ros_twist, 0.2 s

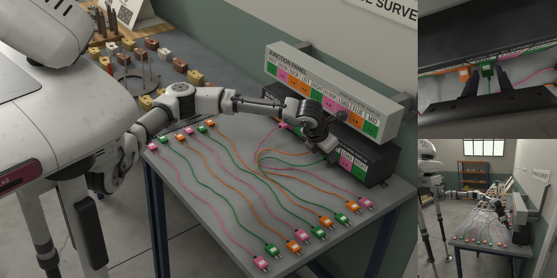R 892 -205 52, 49 -8 -87, -17 -99 0, 38. Base. Camera -122 -757 941, 54 58 -60, 73 -68 0

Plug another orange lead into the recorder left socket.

twist: {linear: {x: -0.052, y: 0.072, z: 0.071}, angular: {x: -0.03, y: -0.03, z: 0.26}}
gripper: {position: 0.038}
cmd_vel: {linear: {x: 0.000, y: 0.000}, angular: {z: 0.00}}
